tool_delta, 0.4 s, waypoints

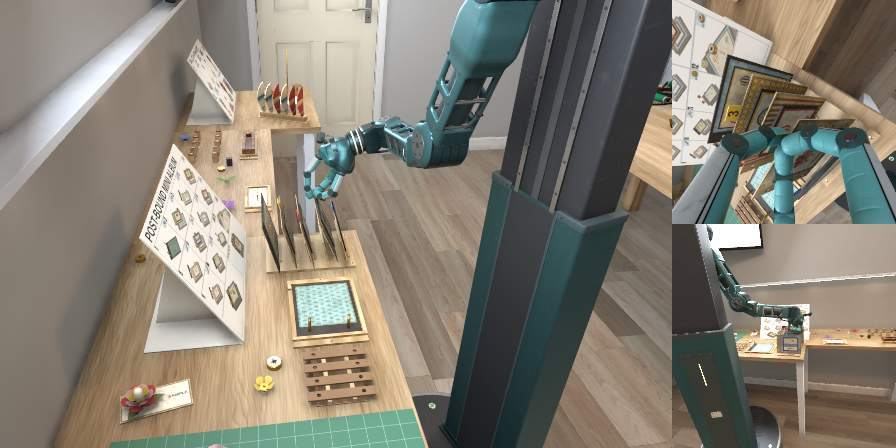R -51 573 1089, -54 83 -16, 84 55 3, 0, tips 0 -4 150, 6 3 134, -6 4 134. Base. Camera 709, 1 52 86, 100 -1 0

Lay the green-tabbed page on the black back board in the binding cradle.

R421484479505500500502t500519485i489493491m512493490 B500500500
